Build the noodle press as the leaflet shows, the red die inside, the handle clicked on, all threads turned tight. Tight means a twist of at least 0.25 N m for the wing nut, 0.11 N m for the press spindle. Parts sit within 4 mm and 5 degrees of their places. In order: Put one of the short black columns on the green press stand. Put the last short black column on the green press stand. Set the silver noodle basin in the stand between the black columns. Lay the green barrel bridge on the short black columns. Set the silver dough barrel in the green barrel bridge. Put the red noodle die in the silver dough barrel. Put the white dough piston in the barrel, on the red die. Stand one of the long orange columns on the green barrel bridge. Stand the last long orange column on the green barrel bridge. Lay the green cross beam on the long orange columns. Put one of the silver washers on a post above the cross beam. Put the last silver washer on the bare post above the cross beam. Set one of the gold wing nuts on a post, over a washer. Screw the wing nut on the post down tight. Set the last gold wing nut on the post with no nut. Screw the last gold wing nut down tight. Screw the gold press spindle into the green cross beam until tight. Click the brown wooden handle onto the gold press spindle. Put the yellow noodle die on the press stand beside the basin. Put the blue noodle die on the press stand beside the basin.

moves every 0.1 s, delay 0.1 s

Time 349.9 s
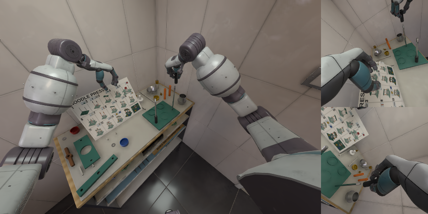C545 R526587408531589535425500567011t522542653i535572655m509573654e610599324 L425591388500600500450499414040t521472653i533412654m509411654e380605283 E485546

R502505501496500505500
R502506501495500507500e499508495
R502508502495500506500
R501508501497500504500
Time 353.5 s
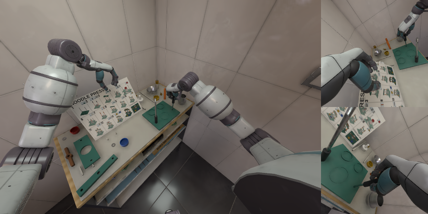C545 R526637408522594527426498567010t522543653i535572655m508573654e614618304 L425591388500600500450499414040t521472653i533412654m509411654e380605283 E485546

R500540499i496485494
R500536499
R500530500
R500522500
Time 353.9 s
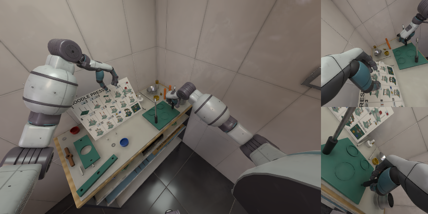C545 R526651408522594527426498567010t522543653i534573655m508572654e614623299 L425591388500600500450499414040t521472653i533412654m509411654e380605283 E485546

R500515500
hold
hold
hold
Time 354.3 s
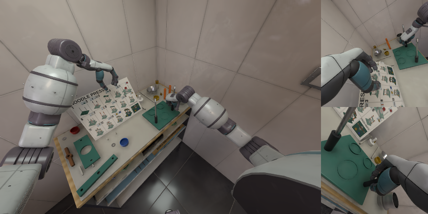C545 R526655408522594527426498567010t522543653i534572655m508572654e613624298 L425591388500600500450500414040t521472653i533412654m509411654e380605283 E485546

R500502500
Rt503516495i497489496m500494498 L501501502t500499500i500501500m500501500
R501503500t501506499i499496499m500498499 L505506507503501498500i501500500
Rt500499500i500501500m500501500 L510514514505501496500t501494500i500502500m500502500
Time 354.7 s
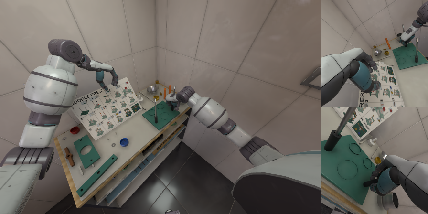C545 R526655409522594527426498567011t521542653i534573655m508573654e613624298 L426592389501600501449501414039t521472653i534413654m509412654e381605283 E485546

L516524523508502493500t500500501i500501500m500501500
R500502500i500501500m500501500 L521529531510502491500t500498500i500503500m500503500
R500501500t501499500m500501500 L525533535512502490500t500493498i500504499m500504499
R499498499t501497500i500503500m500503500 L527534535513501490500t500499500i500501500m500501500
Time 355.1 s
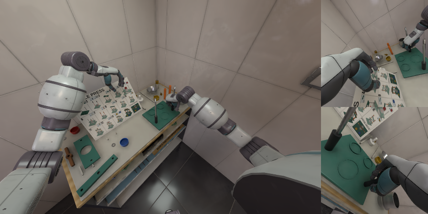C545 R526655408522594527426498567014t521540653i534575655m508575654e613624298 L434603400512598513448517416032t522468653i534416654m509415654e388614281 E485546

R494496492t500493500i500508500m500507500 L528535534513501490500t500498500i500501500m500501500
R488493484t500490500i500513499m501512500 L528535534513500491500t501492498i499504499m500504499
R483491478t500490500i499511499m501512499 L528535534514498491500t500499500i500499500m500500501
R482488476500499500500i499506500m501508500 L529535534514497492500t500503501i500499501m500499501
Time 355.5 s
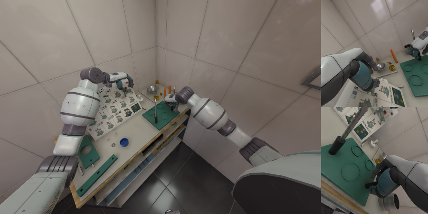C545 R522653403522594527426498567035t522531653i534586654m509586654e613625297 L446616415525592529452538421024t522462652i533418653m509418654e400624280 E485546

R480479478499498502500m500502500 L529536534513495493500e530519497
R480467482497497503500 L529535535512494495500e521511499
R480455487495496505500 L529536535512492496500e511504501
R480449490494495506500 L529536535511490497500t500501500e510500505
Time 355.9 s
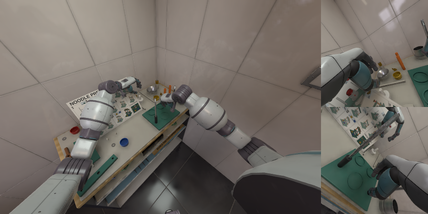C545 R514641395517595525423497564040t522528653i533588655m509588654e611624300 L457630430529584545462554425031t522467653i533416655m509416655e409628280 E485546

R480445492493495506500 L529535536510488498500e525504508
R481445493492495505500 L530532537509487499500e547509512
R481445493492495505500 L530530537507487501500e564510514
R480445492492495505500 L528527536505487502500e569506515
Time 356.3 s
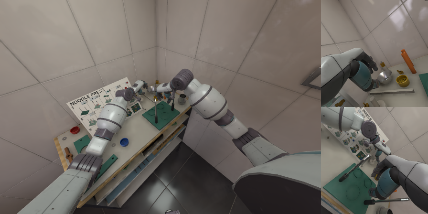C545 R506619391508598517419497559040t522528653i533588655m509588654e606618311 L469643445522578558476562426032t522468653i533416655m509416655e425630285 E485546

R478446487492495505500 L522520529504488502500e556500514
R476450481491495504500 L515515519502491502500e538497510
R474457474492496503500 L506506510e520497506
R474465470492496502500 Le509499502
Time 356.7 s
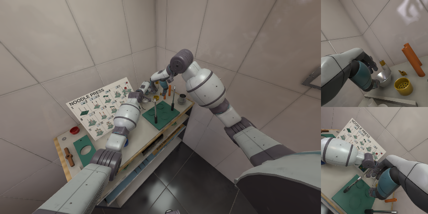C545 R496599383502600507415498553040t522528653i533588655m509588654e596612322 L475650454514577562484564425032t522468653i533416655m509416655e441629290 E485546

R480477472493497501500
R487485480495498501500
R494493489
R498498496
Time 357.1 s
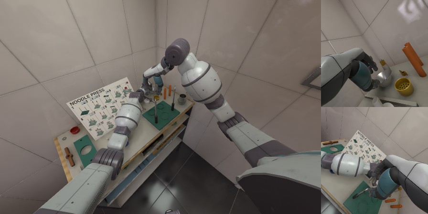C545 R490592374500600501414500551040t522528653i533588655m509588654e590611326 L475650454513577563484564425032t522468653i533416655m509416655e441629290 E485546

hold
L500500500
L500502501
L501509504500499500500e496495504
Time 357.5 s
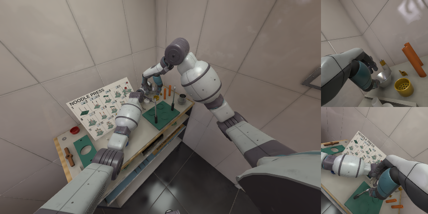C545 R490592374500600500414500551040t522528653i533588655m509588654e590611326 L475650454513577563484564425032t522468653i533416655m509416655e442629290 E485546

L502517508e493491508
L501523511e493487512
L501525512e495484515
L501521512e496483516
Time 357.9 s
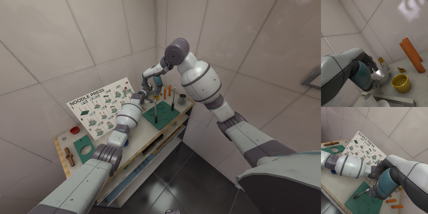C545 R490592374500600500414500551040t522528653i533588655m509588654e590611326 L476658458513577563484564425032t522468653i533416655m509416655e439624294 E485546

L501517510e498483515
L501514509e501485514
L501510509e503486513
Le503490508
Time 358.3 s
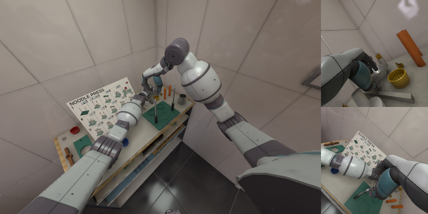C545 R490592374500600500414500551040t522528653i533588655m509588654e590611326 L477664463513577563484564425032t522468653i533416655m509416655e440618301 E485546

L500503501500500500500
L500499500
hold
Lt500498500i500503500m500502500
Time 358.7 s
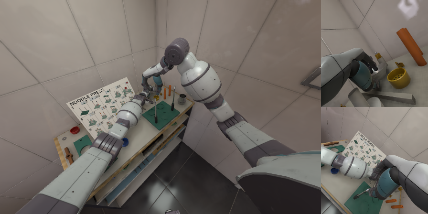C545 R490592374500600500414500551040t522528653i533588655m509588654e590611326 L477665463513577563484564425032t522468653i533416655m509416655e440617302 E485546

Lt500495500i500506500m500505500
Li500506500m500505500
Lt500496500i500506500m500505500
Lt500496500i500506500m500505500
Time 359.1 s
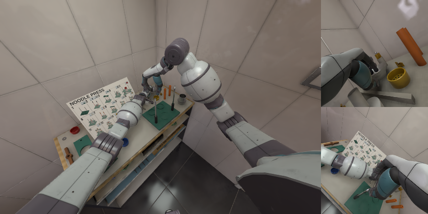C545 R490592374500600500414500551040t522528653i533588655m509588654e590611326 L477665463513577563484564425021t522463653i534423655m509421655e440617301 E485546

Lt500496500i500506500m500505500
Lt500496500i500506500m500506500
Lt500496500i500507500m500506500
Lt499496500i500507500m500506500
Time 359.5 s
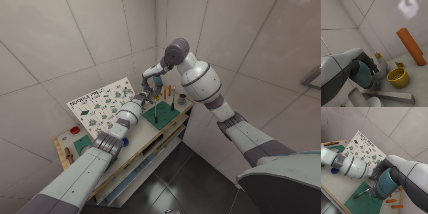C545 R490592374500600500414500551040t522528653i533588655m509588654e590611326 L477665463513577563484564425009t522459653i534430655m509428655e440617301 E485546

Lt499496500i500506499m500506499
Lt500495500i500501499m500506499
Lt500498500m500501500
Lt501492497i499506498m499503498
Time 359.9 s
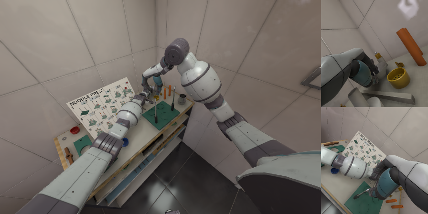C545 R490592374500600500414500551040t522528653i533588655m509588654e590611326 L477665463513577563484564425002t521455654i534433655m509433655e440617301 E485546

Lt502484494i497512496m499507496
L500499500t503478491i497515495m499511494
L500491500i497512495
L500481499i497512495e491503497
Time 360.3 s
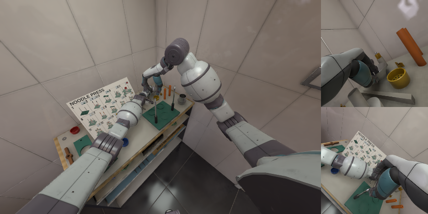C545 R490592374500600500414500551040t522528653i533588655m509588654e590611326 L477664463513577563484564425000t521454653i534436655m509434654e440617301 E485546

L501473497
L502471492499502501500
L504474478496505501500
L506477464495508502500
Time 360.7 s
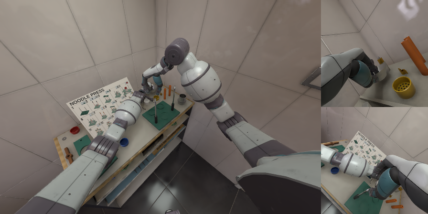C545 R490592374500600500414500551040t522528653i533588655m509588654e590611326 L478653459514578561482562424000t521454652i534436655m510434654e431620298 E485546

L507484453494512501500
L506489449494516501500
L504493451495519500500e431479489
L504497454496520499500
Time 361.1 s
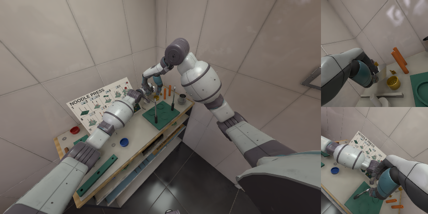C545 R490592374500600500414500551040t522528653i533588655m509588654e590611326 L481647440522582552465557426000t521454652i534436655m510434654e408619290 E485546

L503501460497519499500
L502500466499517498500
L502502468499515498500e463468499
L503504468499515498500e477487492
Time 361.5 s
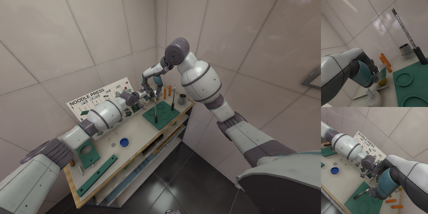C545 R490592374500600500414500551040t522528653i533588655m509588654e590611326 L483647424534583545449556435000t521454652i534436655m510434654e389606289 E485546

L506503468500515498500e488505486
L508503466501516497500
L511505462502518496500
L513506460502520496500
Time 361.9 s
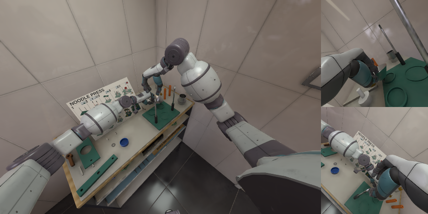C545 R490592374500600500414500551040t522528653i533588655m509588654e590611326 L486649410545581537438559448000t521454652i534436655m510434654e386612281 E485546

L515506461503520495500
L516506464503519495500e513522486
L519508467502518495500e513517491
L517506475501515496500e512512497
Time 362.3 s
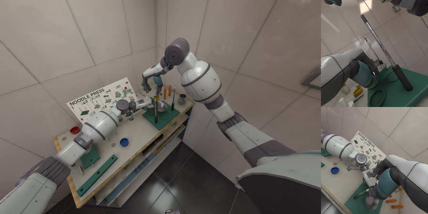C545 R490592374500600500414500551040t522528653i533588655m509588654e590611326 L493651394558576528430564469000t521454652i534436655m510434654e390621275 E485546

L514506482500511497500e512509499
L509504490500507498500e508505501
Le504501501
hold
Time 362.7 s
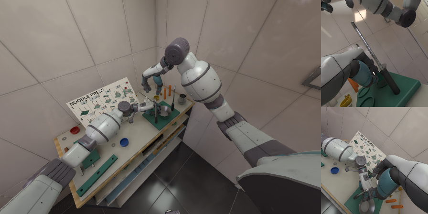C545 R490592374500600500414500551040t522528653i533588655m509588654e590611326 L497652389563575521429567477000t521454652i534436655m510434654e393624275 E485546

L500500500
hold
hold
L500501501500500499500
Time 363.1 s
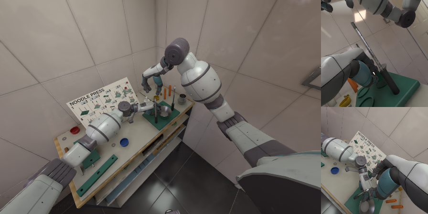C545 R490592374500600500414500551040t522528653i533588655m509588654e590611326 L497652389563575521429567477000t521454652i534436655m510434654e394624275 E485546

L502506502
L503511503499500498500
L504512502
L502511501
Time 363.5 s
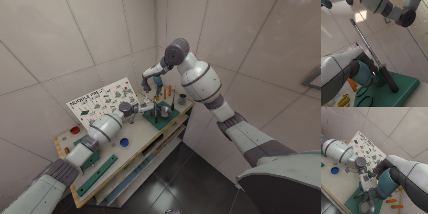C545 R490592374500600500414500551040t522528653i533588655m509588654e590611326 L498656390565573520431568476000t521454652i534436655m510434654e397626275 E485546

L500509500
L500507499
L500504500
hold
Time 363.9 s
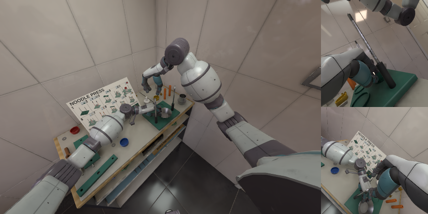C545 R490592374500600500414500551040t522528653i533588655m509588654e590611326 L499659390565573521431568476000t521454652i534436655m510434654e398627274 E485546

hold
hold
Rt500496500i500504500m500504500 L500501500t501489497i499506498m499505498
Rt500493500i500507500m500507500 Lt500501500i500501500m500501500
Rt500490500i500510500m500510500 Li500499500m500499500
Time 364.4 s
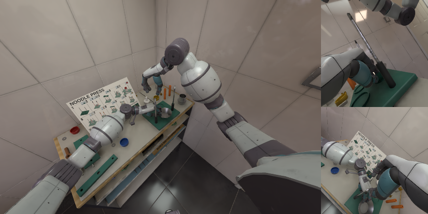C545 R490592374500600500414500551047t521525653i533592655m509592654e590611326 L499659390565573521431568476000t521455653i534435655m509433654e398627275 E485546

Rt500489500i500511500m500511500 L500500500
Rt500489500i500511500m500511500 Lt500500499i500499500m500499500
Rt500489500i500511500m500511500 L500499500t500501500i500499500m500499500
Rt500489500i500511500m500511500 Lt500505500i500494500m500495500
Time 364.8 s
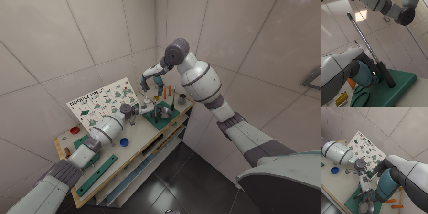C545 R490592374500600500414500551074t521511653i533606655m509606654e590611326 L499659390565573521431568476003t521456652i534433655m510431654e398627274 E485546

Rt500488500i500511500m500511500 L499497500t500510500i501486499m500489499
Rt500488500i500511500m500511500 L494492498t500512501i500484500m500488500e491495499
L487486496m500490501e484492496
L480481494i499495500
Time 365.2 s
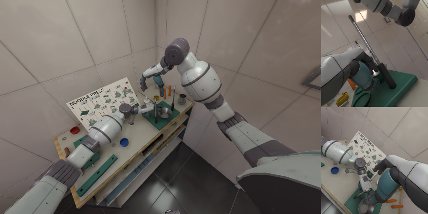C545 R490592374500600500414500551102t521497653i533619655m509619654e590611326 L496656389564574521431568476029t521468653i534418655m510419654e395625274 E485546

L477477493t501500500
L469473493499499501500m499499500
L461470493499497502500e465482488
L453471495499496503500e461478485
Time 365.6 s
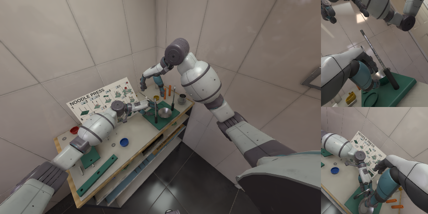C545 R490592374500600500414500551104t521496653i533620655m509620654e590611326 L484645386563575522430566474031t522468653i534417654m509417655e383620270 E485546

R498501499 L450474495500495504500e462477484
R490504495501500500500 L448477495499494506500e462475482
R480508489503500499500 L447479494499493507500e463473480
R467514480505500498500 L447480491499493507500e463472478
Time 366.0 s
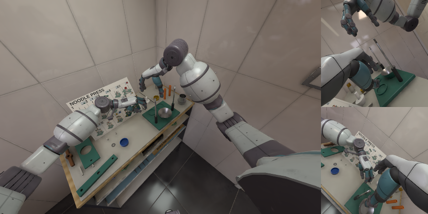C545 R486593372500600502414499551104t521496653i533620655m509620654e588612326 L463636384555580526427560467031t522468653i534417654m509417655e368610262 E485546

R457518474506499498500 L447480488499492507500
R452523471507499498500 L447481485498492507500
R451522471508499499500 L448479483498492508500
R452523471508499500500 L450479481498491508500e467464469
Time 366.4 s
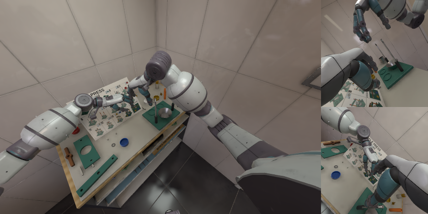C545 R468601362503599511413497550104t521496653i533620655m509620654e577617325 L441628379543585530425552458031t522468653i534417654m509417655e354598251 E485546

R456523472508498500500 L455482481498491508500e471464470
R472515482e480512493 L471488487498495505500e482477481
R489505493
L501502500499500500500
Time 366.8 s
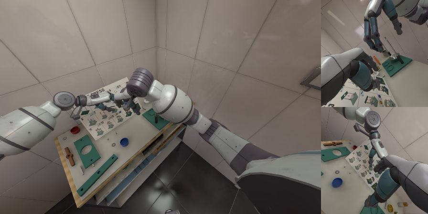C545 R455608355503598518413494548104t521496653i533620655m509620654e569622324 L428623374534589531426545451031t522468653i534417654m509417655e346589244 E485546

hold
hold
R482511488504498500500 L480493491499496503500
R463522476507496501500 L460484483498492507500
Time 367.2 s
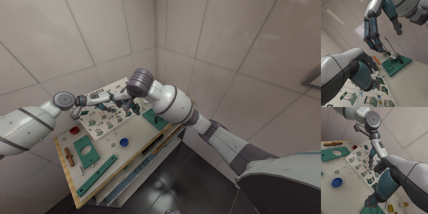C545 R453609354503598520412493548104t521496653i533620655m509620654e567623322 L426623373532590531426544449031t522468653i534417654m509416655e344587241 E485546

R453530468509494502500 L447478479497490508500
R454530469510493503500 L448479480496490508500e481464471
R457533472509491504500 L450481482495490508500e484466472
R459534474508489505500 L451480484495490509500e487468474
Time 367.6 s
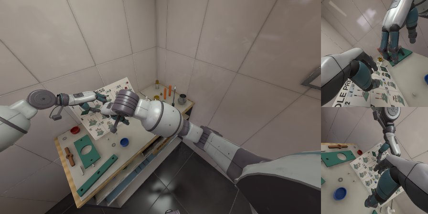C545 R435621343497595532409485538104t521496653i533620655m509620654e560630316 L405615365517594530429533437031t522468653i534417654m509416655e337573229 E485546

R460535475507487506500 L451481485495490509500e490472475
R459535475506485507500 L449481485495489508500
R460534478504482508500 L448482484494489508500
R462533481502480507500 L448482484494489508500
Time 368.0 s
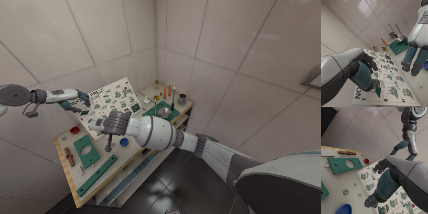C545 R417635334483591538405475517104t521496653i533620655m509620654e557635310 L383607359502597524437520425031t522468653i534417654m509416655e333563220 E485546

R465530486499480506500 L448484485494489508500
R467527489497479505500 L449485487494489508500
R468523491495479503500 L450487488494489507500
R469520493495479501500 L453489489494490507500
